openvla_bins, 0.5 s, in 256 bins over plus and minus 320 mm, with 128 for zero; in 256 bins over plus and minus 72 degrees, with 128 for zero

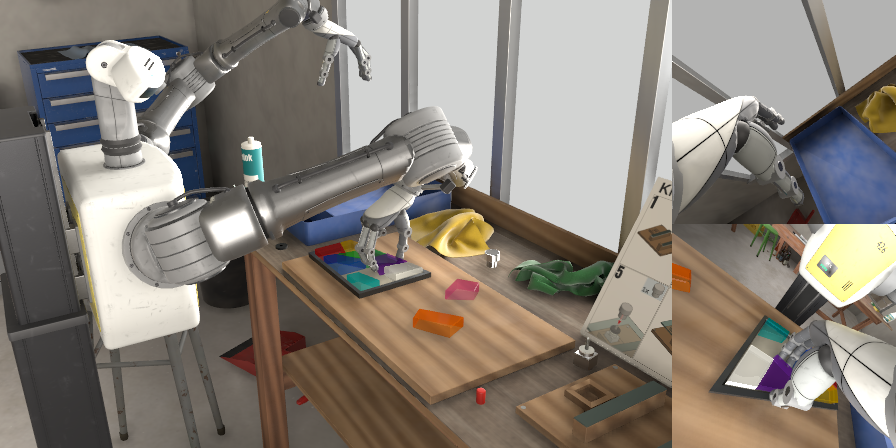R 103 72 1462, 5 91 41, -90 22 -38, 47, tips 13 18 134, 26 83 136, 7 79 136, -11 47 60. L 22 -358 1744, 4 92 39, -90 20 -39, 104, tips 9 10 133, 25 -112 135, 6 -113 135, -11 -113 131. Camera 688, -4 -92 -39

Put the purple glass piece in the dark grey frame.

128 128 128 128 128 128 166 127 124 128 128 132 128 128 133 128 128 127 130 128 128 128 128 128 128 255 128 128 128 128 128 128 128 128 128 128 128 128
